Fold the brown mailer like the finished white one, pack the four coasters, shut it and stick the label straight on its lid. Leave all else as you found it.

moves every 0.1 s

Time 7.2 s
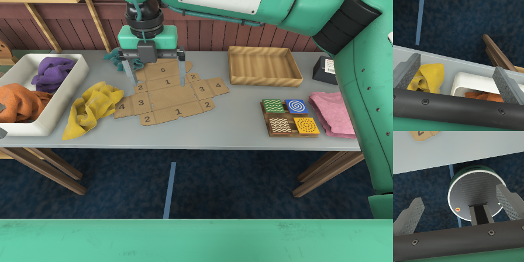C553 R475574346500600499600500500110e567532337 L360593319501600502400501495110e338565231 E500554

L502507502501497499500e501507503
L502508502501497499500e501508502
L503508503501496499500e501508503
L504510504501496499500e501510504
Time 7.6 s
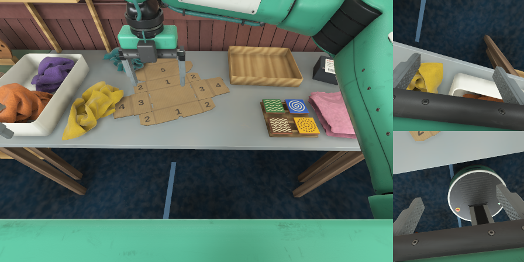C553 R476574346500600499600500500110e567532337 L360597320503600503401503489110e338569232 E500554

L504509506502496499500e501510504
L506510506502497498500e502511506
L507510507501497498500e502513508
L508511509502496498500e502511508
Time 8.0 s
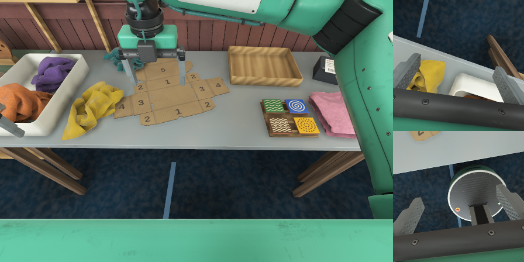C553 R475574346500600499600500500110e567532337 L362602324505600505401506484110e339574234 E500554

L510512510502496498500e502511509
L512511511502497498500e502511510
L513510512502498498500e503512513
L514510513502498499500e503512514
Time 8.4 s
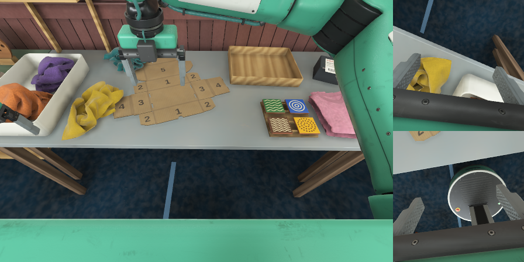C553 R475574346500600499600500500110e567532337 L367608329508599508403509479110e340580238 E500554

L516509515502498499500e503511516
L518508516502498498500e503511517
L519507517502499499500e503509518
L520507517503500499500e504509519
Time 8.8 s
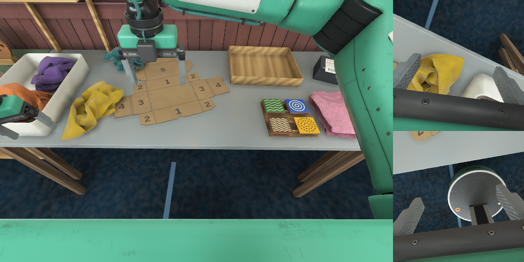C553 R475574346500600499600500500110e567531337 L374612336509599511403511477110e342584246 E500554

L521505518503500499500
L522504518503500500500e505508522
L523502519503500500500e505505523
L523501519503500500500e505503523
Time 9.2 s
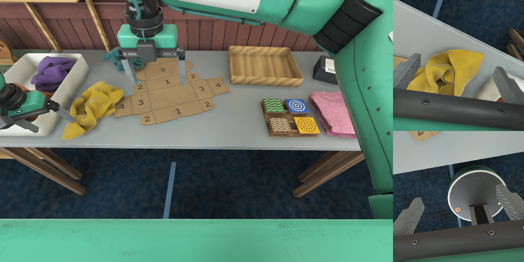C553 R475573346500600499600500500110e567531337 L383615345509598515403513477110e343587255 E500554

L523499518503501501500e505502523
L523498518503501501500e506501525
L523497518503501501500e506499525
L521496517503501502500e505496523
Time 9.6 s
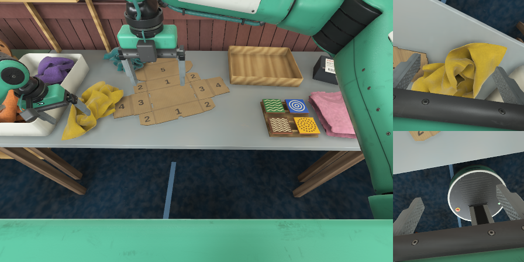C553 R475574346500600499600500500110e567531337 L393615354508598518403512479110e346587265 E500554

L521495516504501503500e505494523
L520494515504501503500e505493522
L519493514503501503500e505492521
L517492513503501503500e505491520
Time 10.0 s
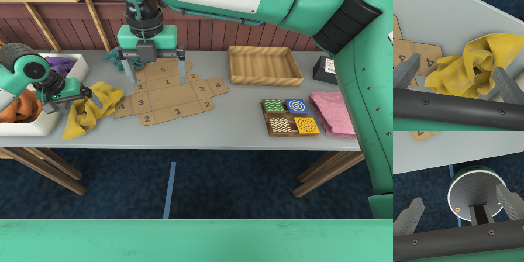C553 R475574346500600499600500500110e567531337 L401613361503597523402508481110e348583275 E500554

L516492512504502503500e505491518
L514493511504501503500e505491517
L512492511503501503500e504489516
L511492510503501503500e504489515
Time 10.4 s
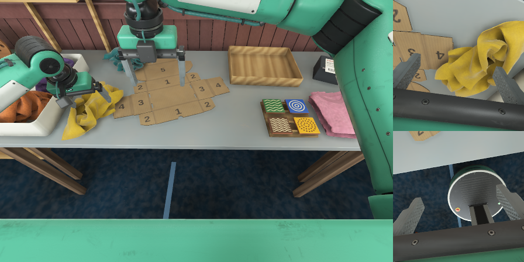C553 R475574346500600499600500500110e567531337 L407610366499596528402504483110e349579282 E500554

L511492508503501503500e504491513
L509493507503501503500e504490512
L507493506503500503500e503490510
L506494505502500503500e503490510
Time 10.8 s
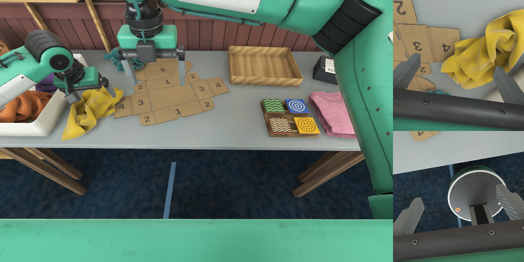C553 R475574346500600499600500500110e566531337 L411607370495595532401500484110e351574287 E500554

L506495504502500502500e503493508
L505495504502500502500e503494507
L504495503e502493506
L503496502501500501500
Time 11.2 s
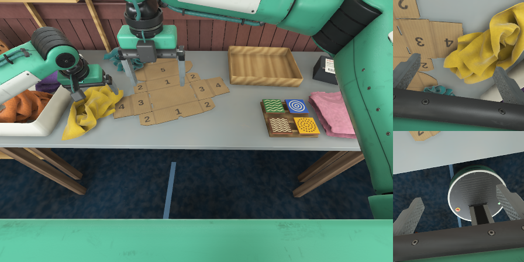C553 R475574346500600499600500500110e566531337 L413606372492594534401498484110e352570290 E500554

L502497501501500501500
hold
hold
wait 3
L501498498
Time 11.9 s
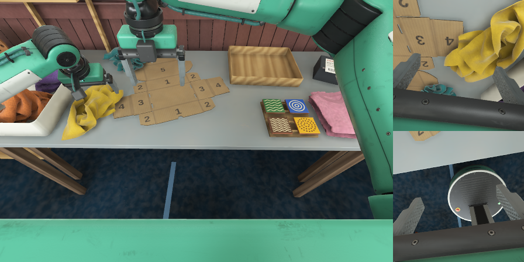C553 R475574346500600499600500500110e566531337 L413605373492593535401497484110e352570291 E500554

L501497498
hold
hold
hold
R521504510495509505460 L517504515503499501470
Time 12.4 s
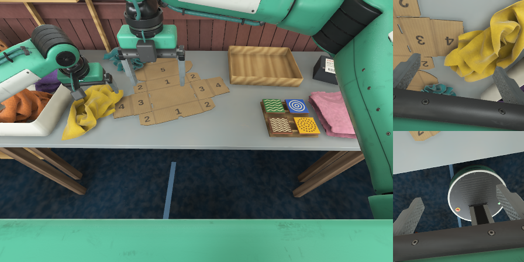C553 R475574346500600499600500500110e566531337 L413605373492593535401497484110e352570291 E500554

R541509521489518510460 L533509531506498501500
R552511528486522513460 L542511539507497502500e532513539
R550511526486522513460 L540510538507497502500e532509536
R547509523487521512460 L537509535507497501500
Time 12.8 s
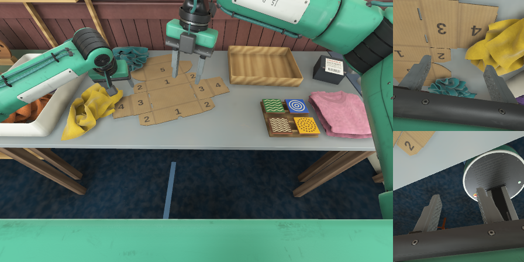C553 R495578356480596483594514468042e591544334 L428610388488590543402496480080e364575306 E500554

R545509524488521511460 L536509535508497501500
R546509526487521511476 L537510536508498501500
R547510527487521512500 L538512536507498501500
R547510527487522512500e535521480 L536515535508497501500
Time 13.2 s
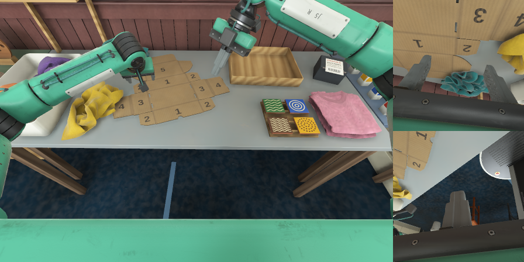C553 R515583368456586475575520437000e611555326 L444615405485585551403497475080e381579319 E500554

R546512527487522511500e530520480 L534520533508497501500
R543517526487521512500e526523480 L532526531507497501500
R540525525487521512500e522524481 L530531530507497501500
R538529525487522512500 L528533529508498501500
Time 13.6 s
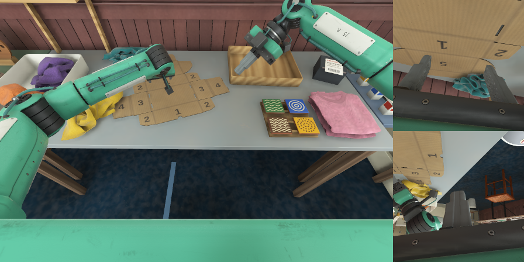C553 R535592380433571478546515412000e624565317 L459627419480579559405498470080e398585327 E500554

R537531524487522512500 L525530526507498501500
R536533524487521511500 L515518514505499500500
R533531522488520510500 L505505504
R519517513493512506500 L498499500501500500500
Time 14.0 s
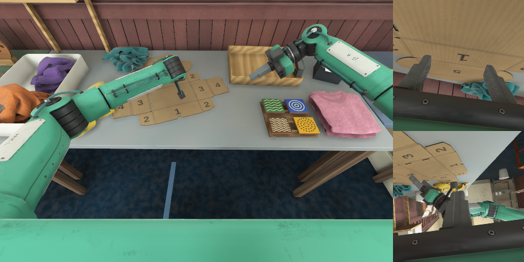C553 R551606391417555490513501401000e629576309 L466635426479574564405500469080e408590329 E500554

R506505503498504502500
hold
hold
hold
hold
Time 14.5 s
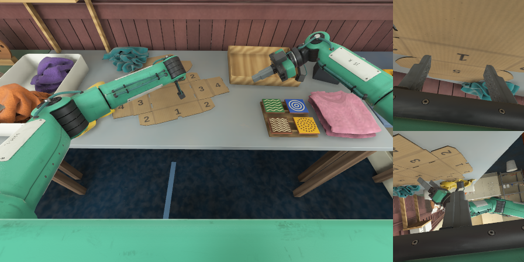C553 R553608392415553492509500400000e630577309 L466635427478574564405499468080e409590329 E500554

R498498499 L499499499
R497497498 L498499499
hold
hold
hold
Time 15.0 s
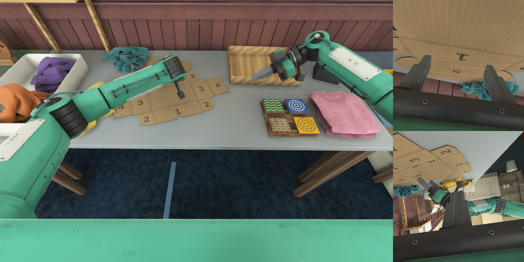C553 R553607392416553492509500400000e630577309 L465635427478574564405500469080e408590329 E500554

L495510504e504500501
L492520509
L494519507
L498513501
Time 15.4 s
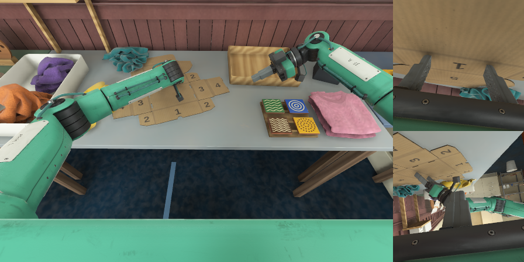C553 R553608392416553492509500400000e630577309 L464642430478574564405500468080e410591329 E500554

L499508498
hold
hold
hold
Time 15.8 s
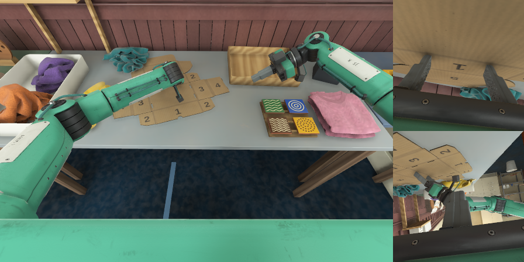C553 R553608392416553492510500400000e629577309 L463642430479573565405500469080e410592329 E500554

L505507486498502500500
L511507473498504500500
L516507464498506500500
L518507460498506500500e489507494
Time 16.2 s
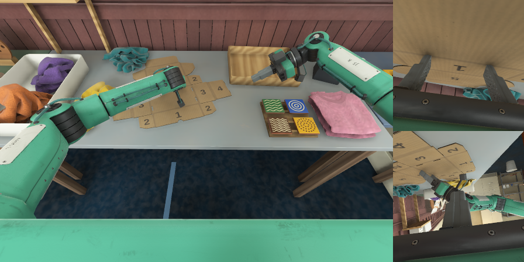C553 R553608392416553492510500400000e629577309 L468642422482573566404500473080e406594327 E500554

L518507459497506500500e490505494
L517507461497506500500e493506494
L518507460497506500500e494507494
L518507460497506500500
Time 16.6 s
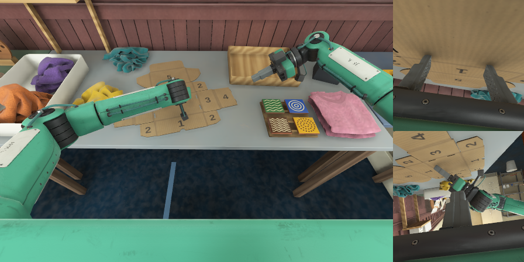C553 R553607392416553492510500400000e630577309 L475641406488572568402500482080e401595324 E500554

L519507459496506500500
L519507459496506500500
L518507460497506500500e500507496
L518507460497506500500e500506497
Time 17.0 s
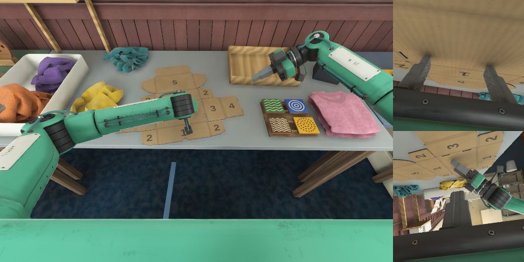C553 R553607392416553492510500400000e629577309 L483641390493573568400500490080e400598322 E500554

L518507459497507500500e502507497
L517507461497506500500e503508497
L510507474497504500500
L504507489
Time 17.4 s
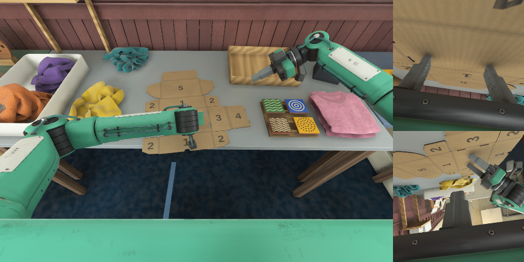C553 R553607392416553492510500400000e629577309 L490641377498572569400500498080e400600321 E500554

hold
hold
hold
hold
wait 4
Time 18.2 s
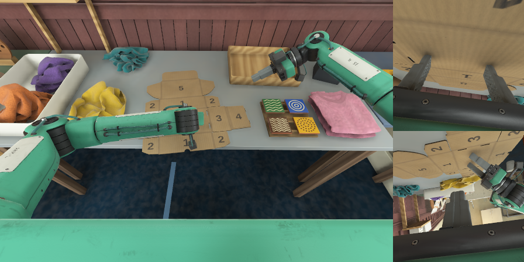C553 R553607392416553492510500400000e630577309 L490641376499573568400500498080e400600321 E500554

L506507480498504500500
L512507464498507500500
L513507457498507500500e501508496
L512507458497507501500e503507497
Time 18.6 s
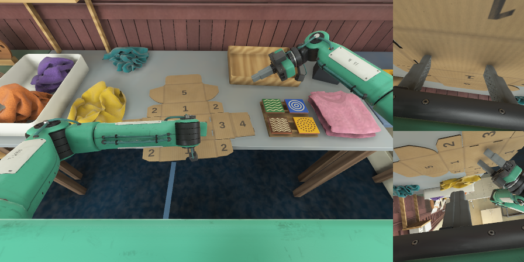C553 R553607392416553492510500400000e629577309 L495641364504573569400500506080e400602320 E500554

L513507458497508501500e504509496
L512507460498508501500e505508497
L510507466497506501500e505507498
L508507474496505501500e504506498
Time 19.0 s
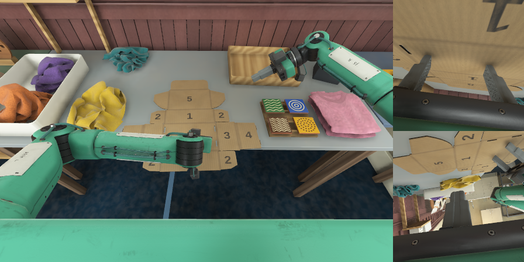C553 R553607392416553492510500400000e629577309 L499641350510572568401500515080e402605319 E500554

L504507483e502504498
L501507491
hold
hold
L485487496497500501480
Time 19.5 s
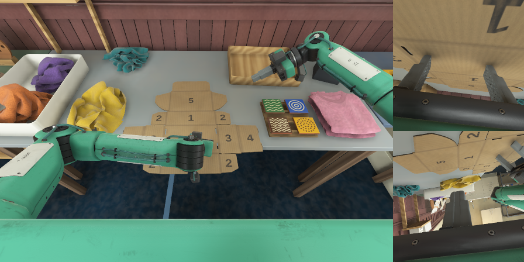C553 R553607392416553492510500400000e629577309 L500642347511573568401500516080e402606319 E500554

L469469496496498501500
L454467499496495500500e461477494
L443479499495492500500e453478485
L439485500494490500500e451480479
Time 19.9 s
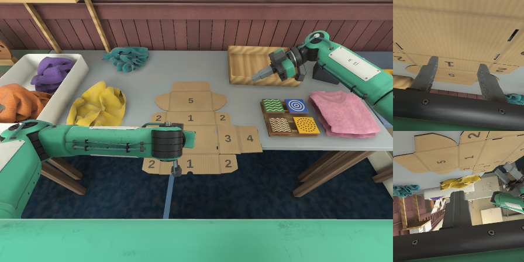C553 R553607392416553492510500400000e629577309 L482630346506577563400500509060e386598315 E500554

L439488500494490500500e450480474
L439488499495491500500e451478469
L439488499495491500500e453476465
L440490502495490500500e457475464
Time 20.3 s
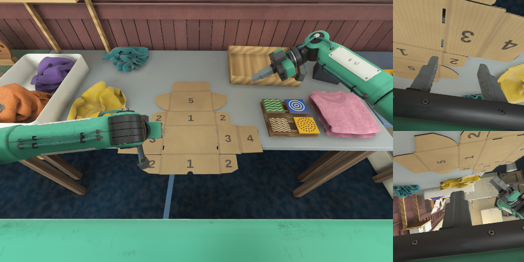C553 R553607392416553492510500400000e630577309 L455625346498582557400501495060e365588302 E500554

L440492505495490500500
L440496510495491500500
L441500514496492500500
L443502517496493500500
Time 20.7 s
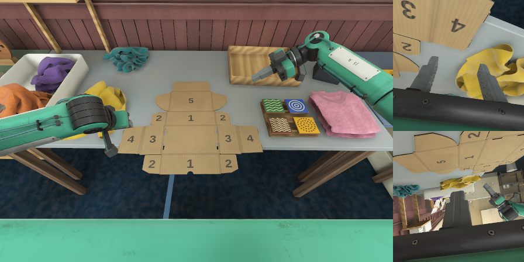C553 R553607392416553492510500400000e630577309 L428623351491586550402501481060e349577284 E500554

L447502516496493500500
L467501509
L489500503
L501499500500499500500
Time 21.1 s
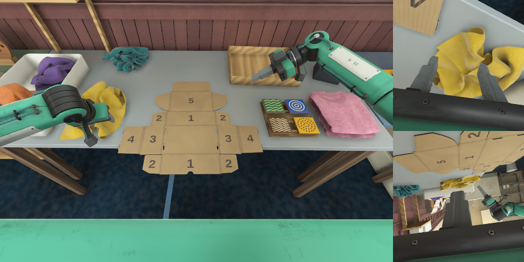C553 R553607392416553492510500400000e630577309 L413624356488588546403500475060e345573276 E500554

L502499499
hold
hold
hold
L501500499
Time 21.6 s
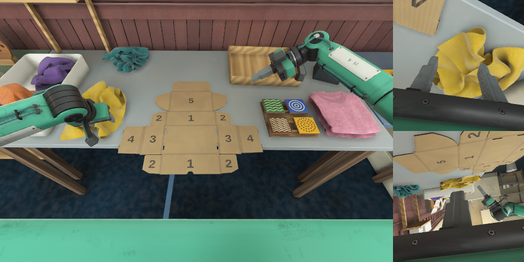C553 R553607392416553492510500400000e630577309 L413624356488588545403500474060e345573276 E500554

L502500499
hold
hold
hold
L495518501498495500482e503504505
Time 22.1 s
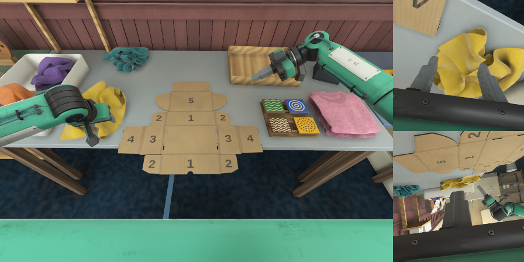C553 R553607392416553492510500400000e630577309 L414624356488588545403500474060e345573277 E500554

L492535503497490499500e506510508
L493535504498493499500
L495527504
L496519505
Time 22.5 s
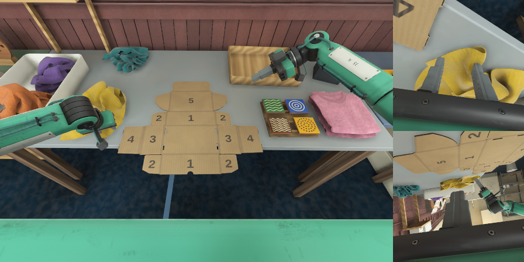C553 R553607392416553492510500400000e630577309 L411639357485590541406500465042e347578278 E500554

L496512507
L493507515
L489501525
L486501531500500500500
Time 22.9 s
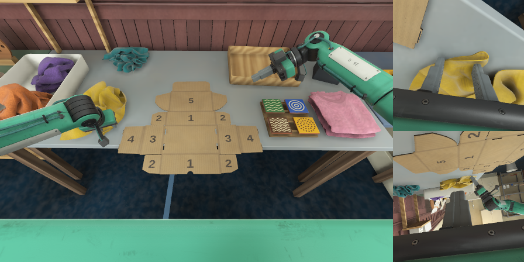C553 R553607392416553492509500400000e630577309 L408642365484590541406500465042e348579281 E500554

L486500532
L486500530
L489498527
L494488514e503495508
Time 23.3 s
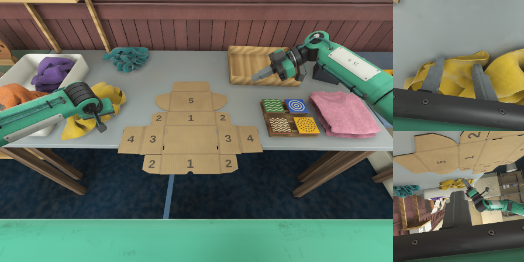C553 R553607392416553492510500400000e630577309 L402642378484590541406499465042e351580285 E500554

L500476499e498489502
L505464487
L512460480501500500538
L527472475503503501500
